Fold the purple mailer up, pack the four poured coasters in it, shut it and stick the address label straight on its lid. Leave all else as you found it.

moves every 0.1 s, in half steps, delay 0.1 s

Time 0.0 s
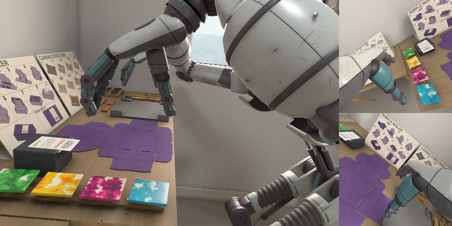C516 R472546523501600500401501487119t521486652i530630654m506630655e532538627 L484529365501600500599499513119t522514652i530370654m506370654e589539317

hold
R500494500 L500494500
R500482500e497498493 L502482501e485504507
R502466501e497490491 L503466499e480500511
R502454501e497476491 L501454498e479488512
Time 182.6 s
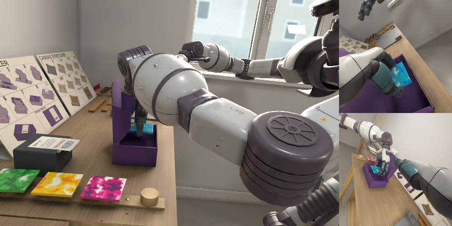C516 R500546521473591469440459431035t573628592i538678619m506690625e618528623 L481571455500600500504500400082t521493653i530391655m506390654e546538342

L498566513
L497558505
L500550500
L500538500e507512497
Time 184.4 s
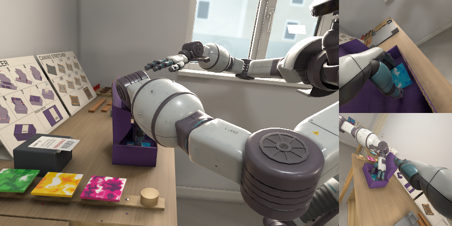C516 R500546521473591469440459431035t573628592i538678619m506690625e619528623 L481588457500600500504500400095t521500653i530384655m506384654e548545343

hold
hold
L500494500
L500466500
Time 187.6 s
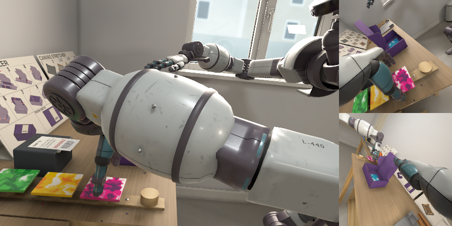C516 R500546521473591469440459431035t573628592i538678619m506690625e619528623 L469576384500600500497500400108t521506653i530378655m506378654e566534317

hold
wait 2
L501520498t500496500i500504500m500504500
L501536498t500492500i500507500m500507500
L501538498t500490500i500509500m500510500
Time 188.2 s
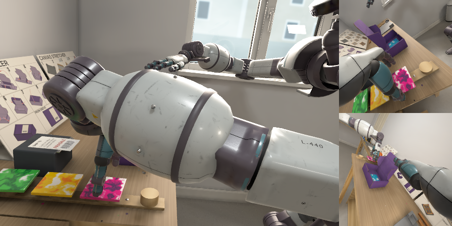C516 R500546521473591469440459431035t573628592i538678619m506690625e619528623 L469578384500600500497500400103t521504653i530381655m506380654e566536317

L500524500t500489500i500510500m500511500
L500512500t500499500i500504500m500501500
Lt500495501m500499500
hold
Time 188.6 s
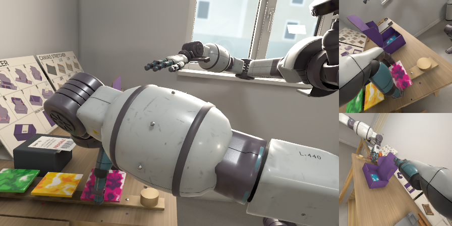C516 R500546521473591470440459431035t573628592i538678619m506690625e619528623 L469583383500600500497500400087t521497653i530390655m506388654e566537317

Lt501492500i500503500m500503500
hold
hold
Lt500493500i500503500m500503500
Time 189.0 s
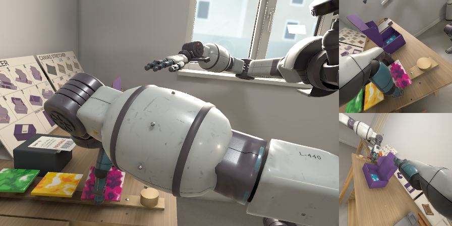C516 R500546521473591470440459431035t573628592i538678619m506690625e619528623 L469583383500600500497500400082t521493653i530392655m506390654e566537317

Li500503500m500503500
R500500500 Lt500493500i500503500m500503500
Lt500493500i500503500m500503500
Lt500493500
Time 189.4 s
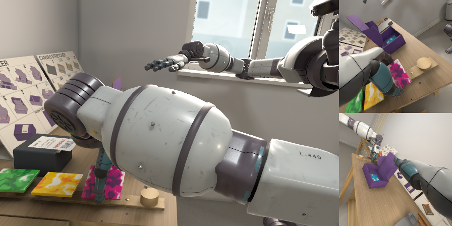C516 R500546521473591470440459431035t573628592i538678619m506690625e619528623 L469583383500600499497499400076t521491653i530395655m506393654e566537317

Lt500499500i500499500m500501500
hold
hold
hold
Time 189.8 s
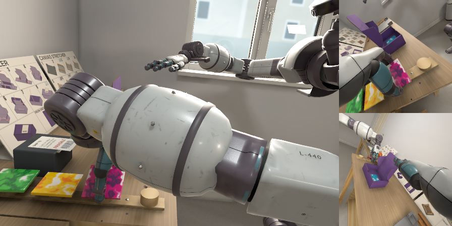C516 R500546521473591470440459431035t573628592i538678619m506690625e619528623 L469583383500600499497499400074t521490653i530396655m506395654e566537317

Li500499500m500499500
Lt501502501i500495500m500496500
L500500500t501507501i500492500m500492500
Lt501511500i500490500m500490500
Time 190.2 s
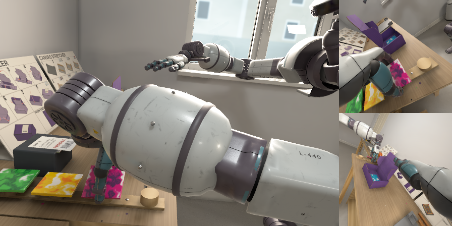C516 R500546521473591469440459431035t573628592i538678619m506690625e619528623 L469583384500600500497500400080t521493653i530392655m506392654e566537317

Lt500512499i500489500m500489500
Lt500509500i500490500m500491500
Lt500505500i500495500
Lt500501500
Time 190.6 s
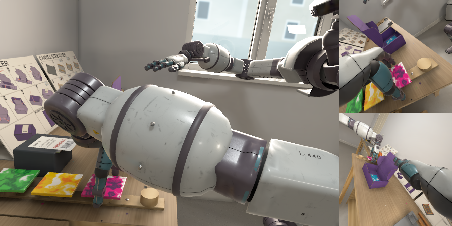C516 R500546521473591469440459431035t573628592i538678619m506690625e619528623 L469583384500600500497500400108t522506653i530378655m506378654e566537317

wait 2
L500498500
hold
L500498500
L500498500
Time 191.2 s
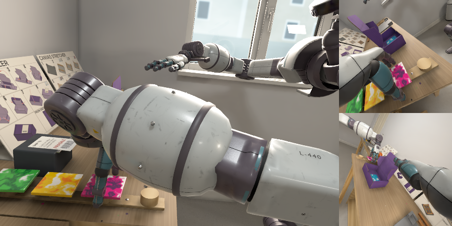C516 R500546521473591469440459431035t573628592i538678619m506690625e619528623 L469582384500600500497500400108t522506653i530378655m506378654e566537317

hold
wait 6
L503500499
hold
hold
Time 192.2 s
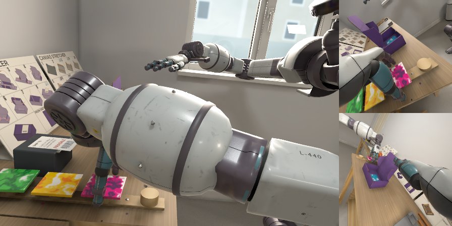C516 R500546521473591469440459431035t573628592i538678619m506690625e619528623 L469582384500600500497500400108t522506653i530378655m506378654e566537317

hold
L498504506
L498510513500498500500
L499508512
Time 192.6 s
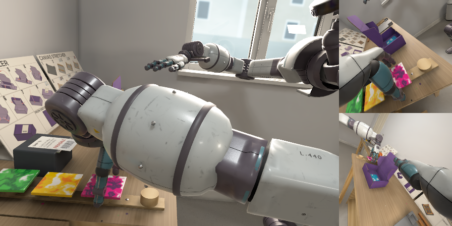C516 R500546521473591470440459431035t573628592i538678619m506690625e619528623 L469583385500600500497500400108t522506653i530378655m506378654e566538317

hold
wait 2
Lt500498500i500501500m500502500
Lt500495500i500505500m500505500
Lt500492500i500508500m500509500
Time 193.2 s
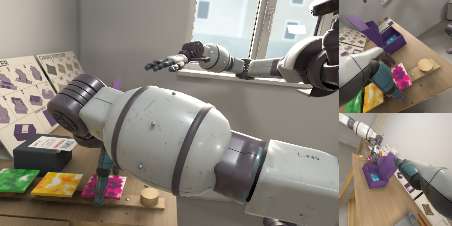C516 R500546521473591469440459431035t573628592i538678619m506690625e619528623 L469583385500600500498500400105t522505653i530379655m506379654e566538317

Lt500490500i500509500m500510500
Lt499501500i500510500m500510500
Li500504500m500505500
Li500504500m500499500
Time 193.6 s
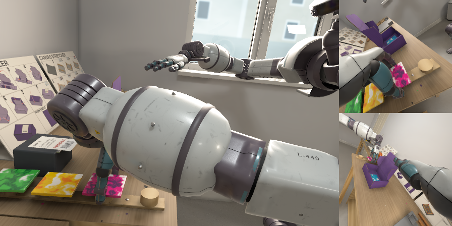C516 R500546521473591469440459431035t573628592i538678619m506690625e619528623 L469583385500600500498500400087t522498653i530389655m506390654e566538317

Lt500495501i500502500m500501500
Lt501481501i500509500m500506500
Lt501470500i500516499m500510499
Lt501469499i500519499m500510499
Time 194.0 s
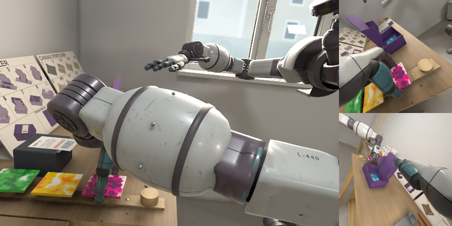C516 R500546521473591469440459431035t573628592i538678619m506690625e619528623 L469583385500600500498500400084t521497654i530393655m506393655e566538317

Lt501470498i499521498m500512498
hold
hold
hold
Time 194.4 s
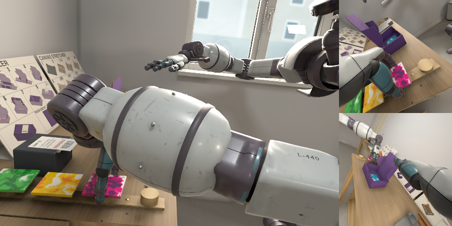C516 R500546521473591469440459431035t573628592i538678619m506690625e619528623 L469583385500600500498500400082t521496654i529394655m505394654e566538317

hold
L500470500
L506440502e498474492
L531424512500498500500e513468477
L558430521500496500500e531476466
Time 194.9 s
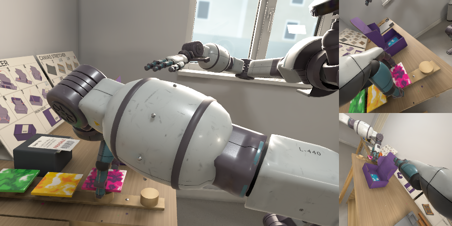C516 R500546521473591470440459431035t573628592i538678619m506690625e618528623 L469577386500600500498500400082t521496654i529394655m505394654e566536317

L574446537500494500500e538484463
L577470553501494498500e536492469
L567488575503494499500e517500485
L550496590503496499500e498506503
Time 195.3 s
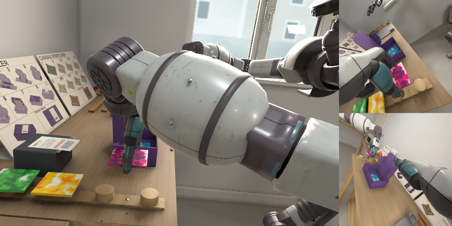C516 R501546521473591469440459431035t573628592i538678619m506690625e619528623 L486566395499600499502499400082t521496654i529394654m505394654e574532309

L531502599501498498500e474510523
L515500605501498498500e461510536
L504502607e451512546
L498500605e449512552
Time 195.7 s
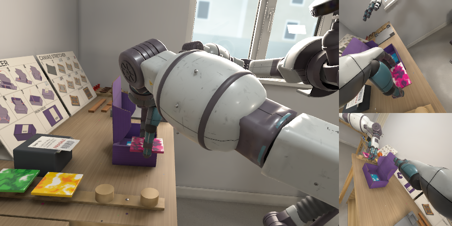C516 R500546521473591470440459431035t573628592i538678619m506690625e618528623 L491566417500600499505499400082t521496654i529394654m505394654e566534316

L495502603e449510557
L492504599e450508558
L482510590e452510559
L470512582e452508562
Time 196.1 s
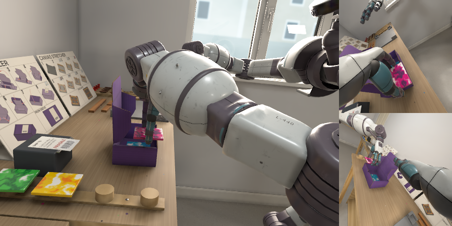C516 R500546521473591470440459431035t573628592i538678619m506690625e618528622 L490567438500600500504500400082t521496654i529394654m505394654e555535329

L461516575
L461516568
L474512541
hold
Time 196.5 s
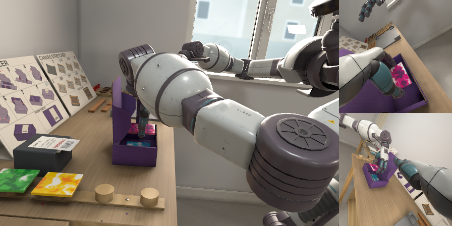C516 R500546521473591470440459431035t573628592i538678619m506690625e618528623 L483570452501600500504500400082t521496654i529394654m505394654e547537340

L499498497
hold
hold
hold
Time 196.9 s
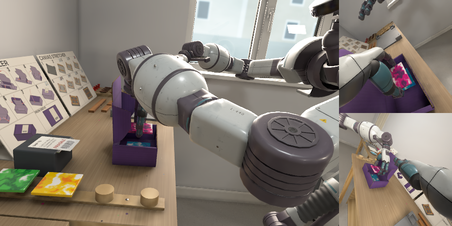C516 R501546521473591470440459431035t573628592i538678619m506690625e618528623 L482570454500600500504500400082t521496654i529394654m505394654e547537341

L499526512
L498552520
L497566515t500469498i500519499m501510499e502526511
L497560505e506522502
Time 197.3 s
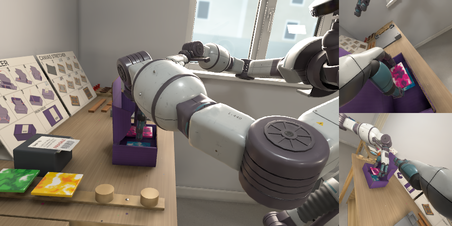C516 R500546521473591470440459431035t573628592i538678619m506690625e619528623 L481578457500600500504500400082t521496654i529394654m505394654e547541343

L500550500
L502540501
L500520500
hold
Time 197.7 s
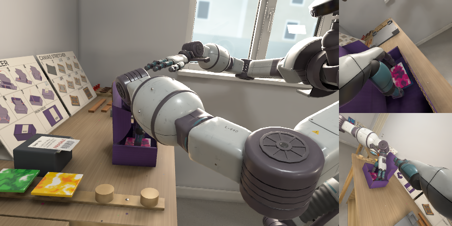C516 R500546521473591470440459431035t573628592i538678619m506690625e618528623 L481588457500600500504500400082t520496654i530394655m506393654e548545343

hold
hold
Lt501485501i500510500m500506500
Lt500501500i500501500m500501500
Li500499500m500499500
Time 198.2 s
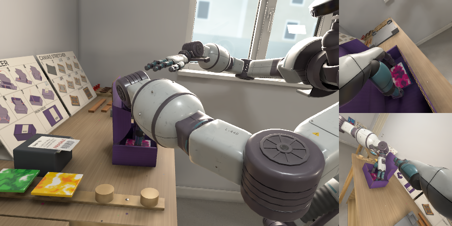C516 R500546521473591469440459431035t573628592i538678619m506690625e618528623 L481588457500600500504500400082t520496654i530393655m506393655e548545343

hold
Lt500499500i500499500m500499500
Lt500501500i500499500m500499500
Lt500504500i500495500m500495500
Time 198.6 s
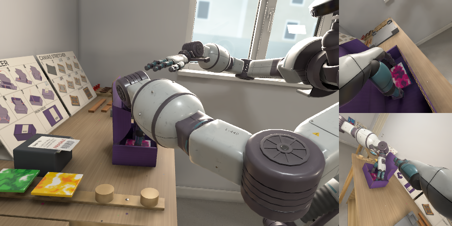C516 R500546521473591469440459431035t573628592i538678619m506690625e618528623 L481588457500600500504500400086t520498653i530391655m506391655e548545343

Lt501508500i500488500m500488500
Lt501506500i500490500m500490500
Lt501502500i500496500m500495500
L500480500t501498500
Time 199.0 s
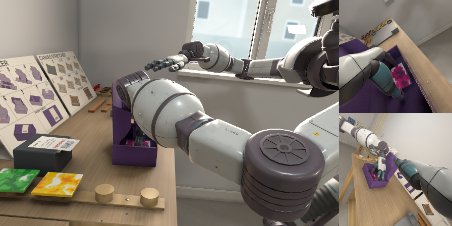C516 R500546521473591469440459431035t573628592i538678619m506690625e618528623 L481588457500600500504500400105t521506653i530380655m506380655e548545343

L500444500t500497500m500501500
L504416491t500498500e494458488
L514412473
L525428447
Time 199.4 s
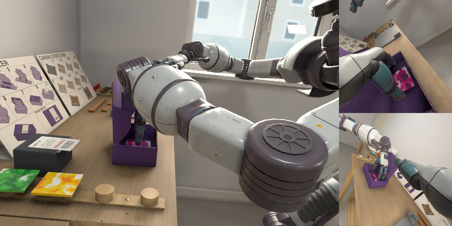C516 R500546521473591469440459431035t573628592i538678619m506690625e618528623 L482573454500600500504500400101t521503654i530381655m506381655e547538341

L540456421
L543478403
L531490395e559488422
L519496392e559486429
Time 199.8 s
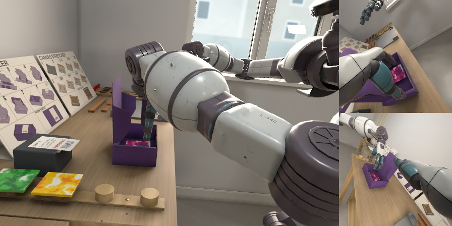C516 R500546521473591469440459431035t573628592i538678619m506690625e619528623 L489566438499600500505500400101t521503654i530381655m506381655e555536329

L510498390e560490434
L501500389e557492442
L494502389e550490452
L477500396e534490468
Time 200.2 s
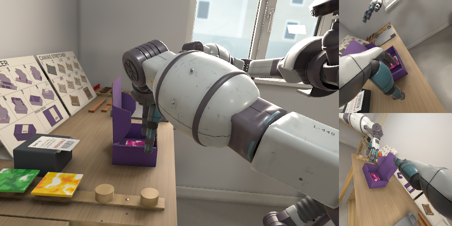C516 R500546521473591469440459431035t573628592i538678619m506690625e619528623 L491566412499600501505501400101t521503654i530381655m506381655e570533312

L451500408e510492490
L428502421e486494510
L412502434e467494526
L405504447497502501500e454494539
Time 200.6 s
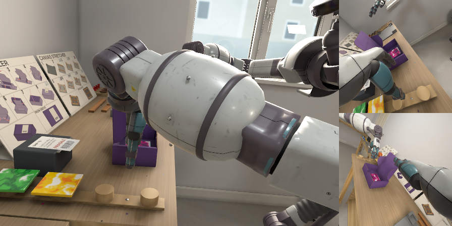C516 R500546521473591470440459431035t573628592i538678619m506690625e619528623 L477566394500600501504501400101t521503654i530381655m506381655e569532313

L405508459e447494549
L405518469e444498556
L407528477e442500562
L409538484497500501500e441498568
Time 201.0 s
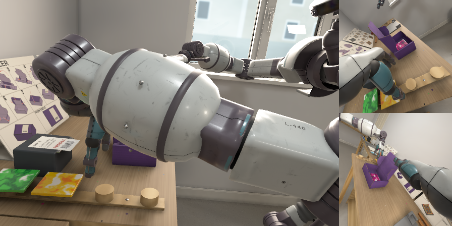C516 R501546521473591470440459431035t573628592i538678619m506690625e618528623 L457569386500600501503501400101t521503654i530381655m506381655e557532324

L409540488e438494576
L430534493e450494565
L466518501
L492502502498500503500
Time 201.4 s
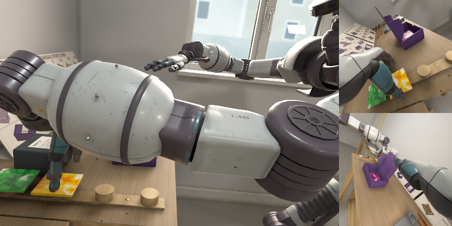C516 R500546521473591470440459431035t573628592i538678619m506690625e618528623 L443576384501600501503501400101t521503654i530381655m506381655e548531337

hold
hold
L497520501
L496538499
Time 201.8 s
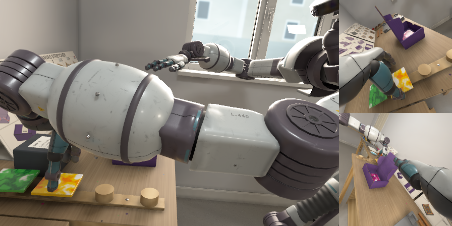C516 R501546521473591470440459431035t573628592i538678619m506690625e619528623 L443577384500600500503500400101t521503654i530381655m506381655e548531337

L498540499
L500528500
L500514500
L500504500
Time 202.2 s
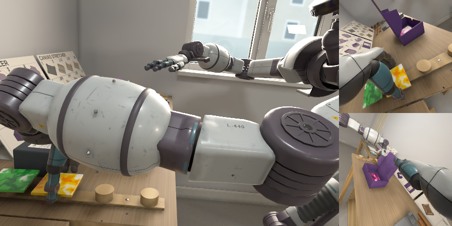C516 R500546521473591470440459431035t573628592i538678619m506690625e618528623 L443583384500600500503500400101t521503653i530381655m506381655e548534338

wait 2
Li500501500m500502500
Lt500496500i500505500m500505500
Lt500492500i500508500m500508500
Lt500501500i500510500m500510500
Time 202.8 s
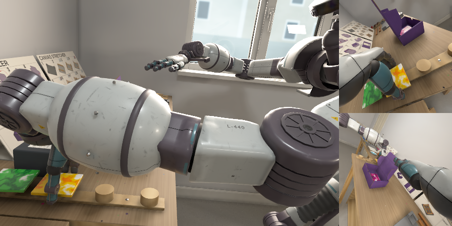C516 R500546521473591469440459431035t573628592i538678619m506690625e619528623 L443583384500600500503500400098t521502653i530383655m506383655e548534338

Li500504500m500505500
Li500504500m500505500
Lt500496500i500501500m500501500
Lt501485501i500507500m500503499
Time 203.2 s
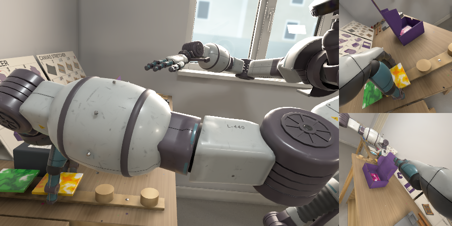C516 R500546521473591469440459431035t573628592i538678619m506690625e619528623 L443583384500600500503500400090t521503653i530392655m506393655e548534338

Lt501475501i500513500m500506499
Lt501469499i500519499m500510499
Lt501471499
Lt501470498i499521498m500512498
hold
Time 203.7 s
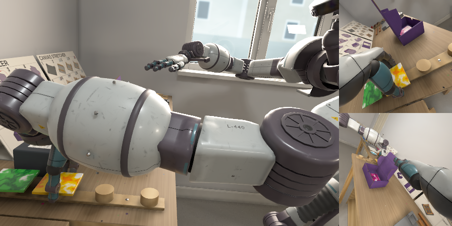C516 R500546521473591469440459431035t573628592i538678619m506690625e619528623 L443583384500600500503500400082t521496654i530394655m506394654e548534338

hold
Lm500511499
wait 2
L500470500
L506442502
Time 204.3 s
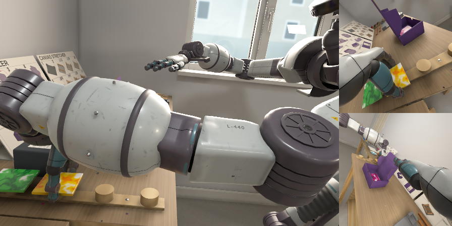C516 R500546521473591469440459431035t573628592i538678619m506690625e619528623 L443583384500600500503500400082t521496654i530394655m506394654e548534338

L534430507e520476460
L568440510e543486435
L589454515e559498424
L598466519e562504428
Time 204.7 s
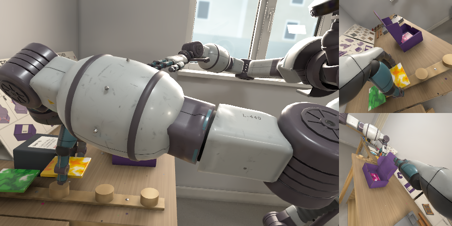C516 R500546521473591469440459431035t573628592i538678619m506690625e618528623 L450571385500600500503500400082t521496654i529394655m506394654e553531330

L599482525e561508435
L598490531501498498500e559506443
L594496543e551506455
L591498555e541506465
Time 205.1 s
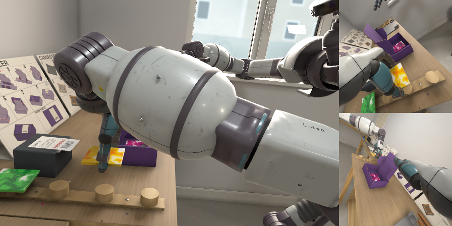C516 R500546521473591469440459431035t573628592i538678619m506690625e619528623 L473566391499600499504499400082t521496654i530394655m506394654e568531313

L583502567e528506478
L569502576e509508494
L545500589e485508514
L524502599e467510531
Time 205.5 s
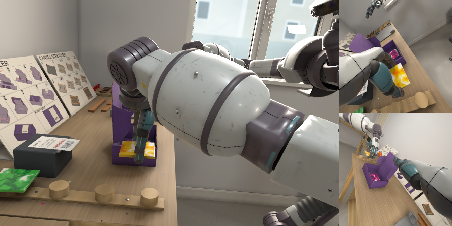C516 R501546521473591469440459431035t573628592i538678619m506690625e619528623 L488566404499600499504499400082t521496654i529394655m506394654e572532311

L508502605e455510544
L498502605503498499500e449512552
L493502602e450510555
L492506596e450510558
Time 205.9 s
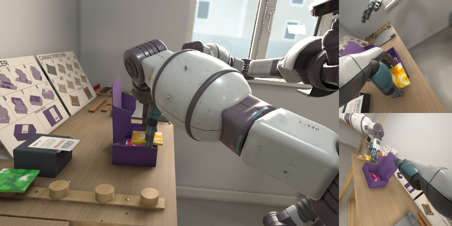C516 R500546521473591470440459431035t573628592i538678619m506690625e618528623 L491566428500600500505500400082t521496654i529394655m506394654e560535322

L483508588e452508559
L472514580e454512563
L462514573e456508564
L460516565e461506560
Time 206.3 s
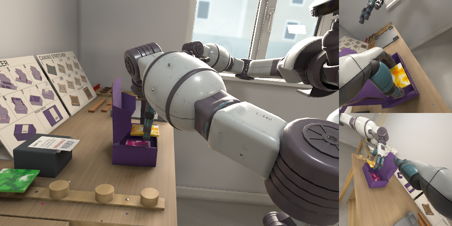C516 R500546521473591470440459431035t573628592i538678619m506690625e618528622 L487568445500600500505500400082t521496654i529394655m506394654e552536332

L473510540
L491504513
hold
hold
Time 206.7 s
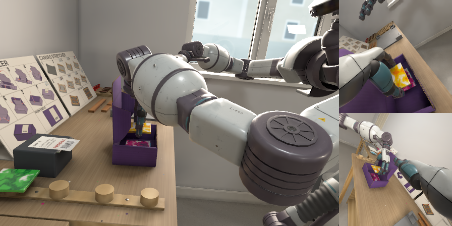C516 R500546521473591469440459431035t573628592i538678619m506690625e618528623 L481570454500600500505500400082t521496654i529394655m506394654e547537341

hold
hold
L498524511
L496548519
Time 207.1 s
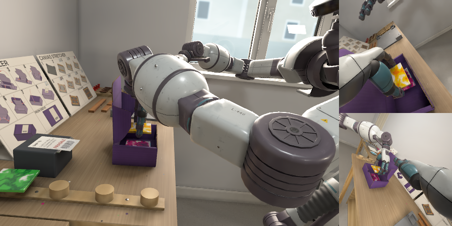C516 R500546521473591470440459431035t573628592i538678619m506690625e618528623 L481570454500600500505500400082t521496654i529394655m506394654e547537341

L499562516
L498554506
L500546500
L500534500e503510499
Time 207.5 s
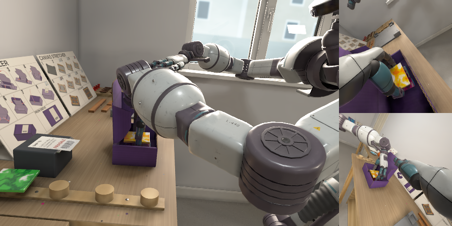C516 R500546521473591469440459431035t573628592i538678619m506690625e618528623 L481582457500600500505500400082t521496654i529394655m506394654e547543343

L502520501
Lt500469499i500519499
hold
hold
